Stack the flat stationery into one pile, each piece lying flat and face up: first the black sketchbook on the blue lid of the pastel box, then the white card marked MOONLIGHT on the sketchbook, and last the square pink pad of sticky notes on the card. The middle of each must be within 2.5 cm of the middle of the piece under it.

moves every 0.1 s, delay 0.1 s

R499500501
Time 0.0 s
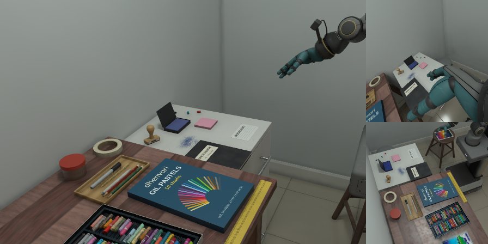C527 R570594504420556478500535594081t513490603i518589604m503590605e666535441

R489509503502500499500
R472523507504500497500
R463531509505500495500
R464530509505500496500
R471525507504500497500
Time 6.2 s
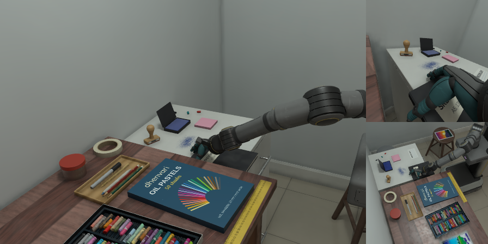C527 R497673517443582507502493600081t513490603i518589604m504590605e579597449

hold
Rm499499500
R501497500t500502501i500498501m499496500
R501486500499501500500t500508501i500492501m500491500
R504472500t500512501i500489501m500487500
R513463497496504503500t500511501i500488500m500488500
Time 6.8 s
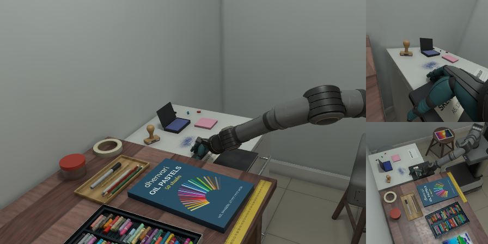C527 R497671517443582507503494600078t513493604i518583606m504584605e579593449

R525460492494506506500t500509500i500489499m500488500
R539462488491510508500t500505499i500489500m500489500
R548462485489511510500t500503498i500495500m500495500
R553463483487513511500t500507499i500496500m500496500
R555463482487513512500t500508500i500493500m500497500
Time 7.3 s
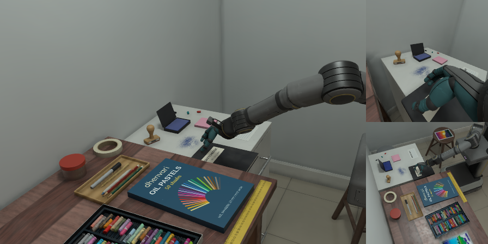C527 R510654513435576505514506599050t513506605i518568605m504569605e588572439

R555464482487513511500t500501500i500499500m500498500
R555464483487513511500t500503500i500499500
R554464483487513511500t500501500i500502500
R551466484487513511500
R536477488491509507500i500501500
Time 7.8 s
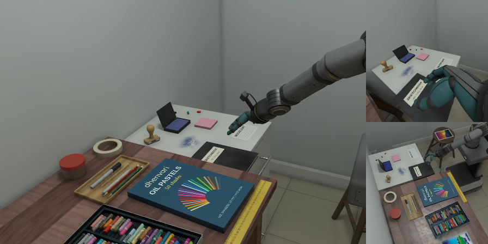C527 R534638505424564504529528591042t513512604i518565605m504567605e609553433

R519489494
hold
hold
hold
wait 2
R499500501
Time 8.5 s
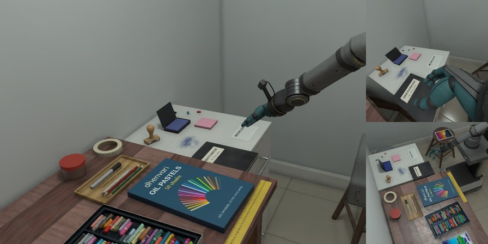C527 R541634503421561505533535588042t513512605i518566605m504567605e614550433

hold
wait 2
R500500501499500501500
R498496500499500502500
R494488497497501507500
R489475493494501514500
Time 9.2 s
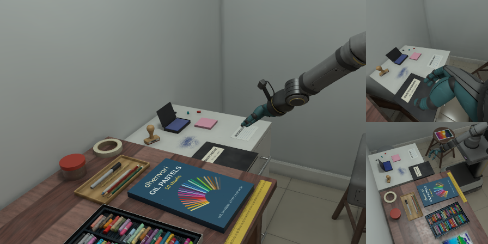C527 R540633502420559505533537587042t513512605i518566605m504567605e615549433

R484463489490502522500
R483452488486503528500
R484448488481505533500
R488449492476507536500
R493459497471510536500
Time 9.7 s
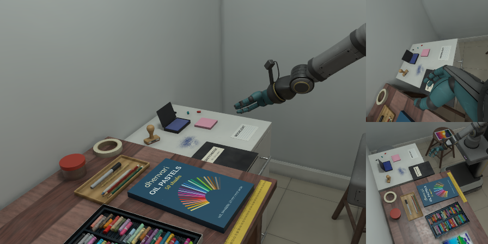C527 R532612497403523501516566573042t513512605i518566605m504567605e628541441

R498476504466513533500e528486553
R503498510463516527500
R508523513463519520500e507499566
R512545513465521512500e495506563
R516565507468521504500e482512557
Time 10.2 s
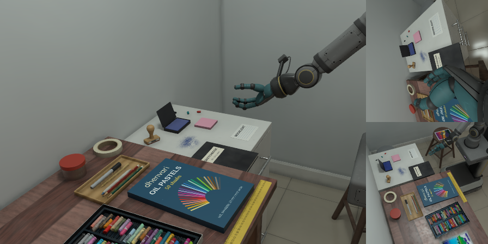C527 R534611501403490523497596528042t513512605i518566605m504567605e635538466

R520574504473520498500e474516547
R524574499479518493500e471518536
R526567497484515491500e472517526
R524554496489511491500e476514518
R519538497493508492500e482510511
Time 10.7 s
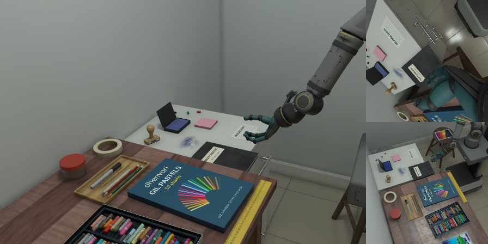C527 R544642502413509548508600496042t513512605i518566605m504567605e623546482

R511521498e490506505
hold
hold
hold
R502517499
R504536498
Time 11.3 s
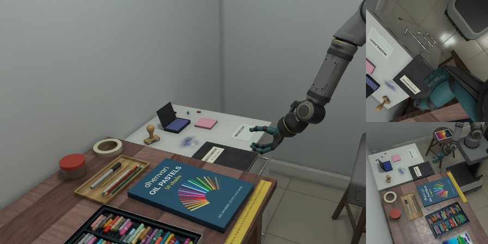C527 R547647501415514551512599493042t513512605i518566605m504567605e620548484

R505551497
R506553497
R506554496
R506551496
R505536497
